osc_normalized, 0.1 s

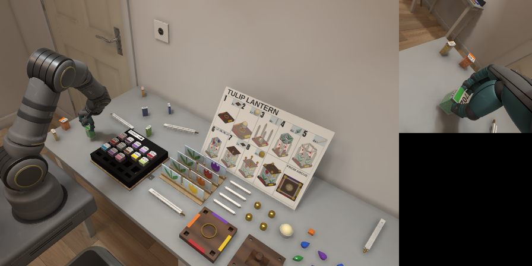R 381 232 871, 1 -1 -100, -6 100 -1, 22, tips 13 21 104, 18 56 105, 4 56 105. Base. Camera -56 -651 1627, 61 45 -65, 62 -78 5

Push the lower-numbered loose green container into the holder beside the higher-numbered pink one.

[0.004, -0.141, 0.070, 0.001, 0.006, -0.007, 0.83, -0.004, 0.008, -0.002, 0.000, -0.009, -0.001, -0.002, -0.006, -0.001, 0.000, 0.000, 0.000]
